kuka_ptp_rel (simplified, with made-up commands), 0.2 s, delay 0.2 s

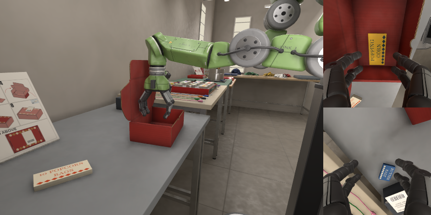R joints 7 17 64 20 42 -125 -14, 609 -270 105, 2 -2 -100, 64 77 -1, 82, tips 19 -49 147, 18 48 147, -18 48 147, -18 -48 147. L joints -18 -1 86 15 43 -123 58, 535 49 99, 0 0 -100, -100 5 0, 68, tips 18 42 147, 18 -42 147, -18 -42 147, -18 42 147. Torso joints 679. Base. Camera 344 706 300, 24 -94 -25, -97 -25 2

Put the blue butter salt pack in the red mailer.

R: PTP_REL {A1 0.06, A2 1.72, A3 -1.74, A4 -0.76, A5 -0.53, A6 1.05, A7 0.74}
R: GRIP(102.6)
L: PTP_REL {A1 3.80, A2 -2.24, A3 1.31, A4 2.87, A5 2.55, A6 -3.91, A7 -15.96}
L: GRIP(33.9)
L: SET_thumb({thumb_x 0.0, thumb_y -7.3, thumb_z 0.1})
L: SET_index({index_x 0.0, index_y 6.1, index_z 0.1})
L: SET_middle({middle_x 0.0, middle_y 6.1, middle_z 0.0})
L: SET_ring({ring_x 0.0, ring_y -6.1, ring_z 0.1})
